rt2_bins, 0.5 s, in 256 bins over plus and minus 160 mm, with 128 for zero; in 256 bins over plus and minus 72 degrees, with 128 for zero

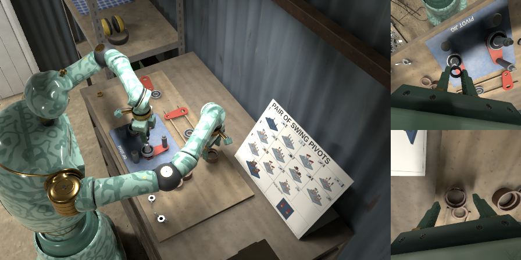R 652 -167 67, 0 0 -100, -88 -48 0, 77. L 423 -52 150, 0 0 -100, 60 80 0, 26. Base. Camera 207 -960 1233, 28 59 -75, 90 -44 -1

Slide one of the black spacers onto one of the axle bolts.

0 128 128 128 128 128 128 75 127 126 125 128 127 127 254 128 128 128
